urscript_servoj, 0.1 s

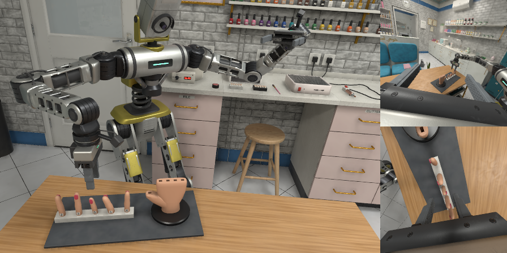R joints 77 73 -75 94 -95 90 -37, 441 -421 148, 5 0 -100, 84 -54 4, 45. L joints 65 52 -11 80 -50 86 -44, 469 277 498, 23 -97 -7, -97 -23 -7, 110. Torso joints 369. Base. Camera 1105 -602 651, -70 55 -45, 59 80 6
servoj([1.3450, 1.2716, -1.3093, 1.6354, -1.6549, 1.5776, -0.6473]) # right
rq_move(151) # right
servoj([1.1334, 0.9150, -0.1990, 1.3894, -0.8643, 1.4975, -0.7602]) # left
rq_move(0) # left
set_torso([0.369])
set_base([0.000, 0.000, 0.0000])

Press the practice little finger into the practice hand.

servoj([1.3381, 1.2483, -1.3166, 1.5820, -1.6477, 1.5986, -0.7560]) # right
set_base([0.000, 0.000, -0.0003])
